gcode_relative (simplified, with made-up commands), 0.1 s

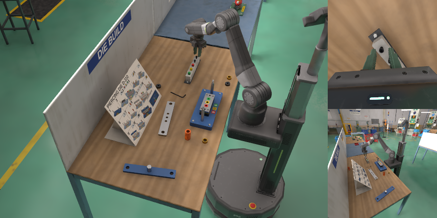R 499 -408 80, 0 0 -100, -86 51 0, 29. Base. Camera 82 1444 1493, 24 -65 -72, -95 -32 -2

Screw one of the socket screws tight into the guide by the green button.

G4 P0
